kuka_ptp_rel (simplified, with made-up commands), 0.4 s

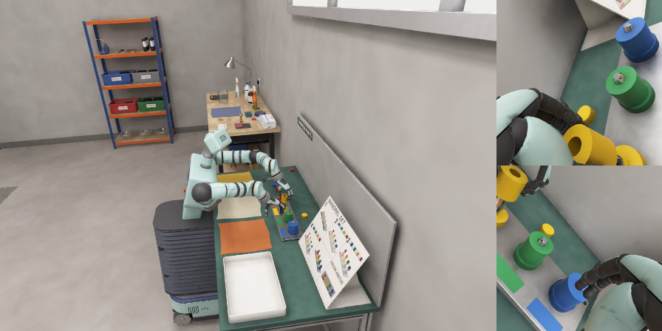R joints 52 132 -32 135 111 -45 51, 443 -340 131, 1 0 -100, 100 9 1, 64, tips 13 1 105, 18 78 105, 3 77 105. L joints 106 20 -60 84 89 -91 73, 540 -155 102, -1 0 -100, -76 65 1, 33, tips 13 -15 104, 18 -61 105, 4 -61 105. Torso joints 124. Base. Camera 188 -1733 1131, 8 89 -45, 99 -12 -4

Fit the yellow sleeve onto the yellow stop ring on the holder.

R: GRIP(63.9)
L: PTP_REL {A1 -1.16, A2 -0.08, A3 -0.54, A4 0.49, A5 -1.39, A6 0.80, A7 0.01}
L: GRIP(18.0)
